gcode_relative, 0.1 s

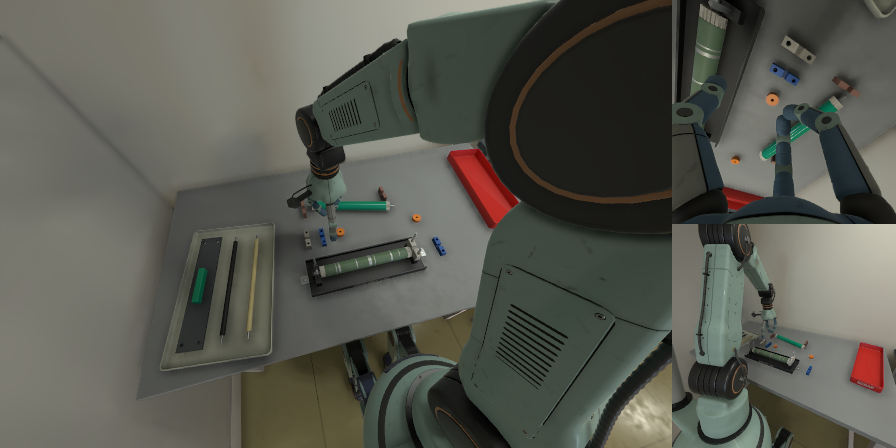R 403 129 115, 0 1 -100, 100 -1 0, 45, tips 0 -76 146, 7 3 146, -7 3 146. Base. Head -14 56. Camera 51 193 591, 54 -14 -83, -24 -97 0

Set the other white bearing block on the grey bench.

G91 G1 X-9.2 Y-20.7 Z6.6 A0.0 B0.0 C0.0 S42.1
